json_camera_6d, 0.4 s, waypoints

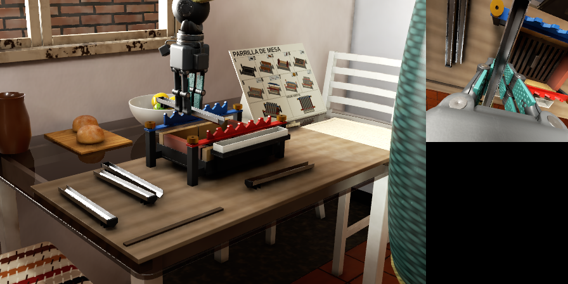R -59 -91 1275, -4 95 32, 74 -19 65, 22. Base. Camera 515, 2 -95 -30
{"arm": {"position": [-0.059, -0.091, 1.275], "rotation": [-0.672, -0.261, 0.693, 0.740, -0.187, 0.646], "gripper": 0.022}, "base": [0.000, 0.000, 0.000]}

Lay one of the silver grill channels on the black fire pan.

{"arm": {"position": [-0.049, -0.100, 1.312], "rotation": [-0.672, -0.273, 0.689, 0.740, -0.197, 0.643], "gripper": 0.001}, "base": [0.000, 0.000, 0.000]}
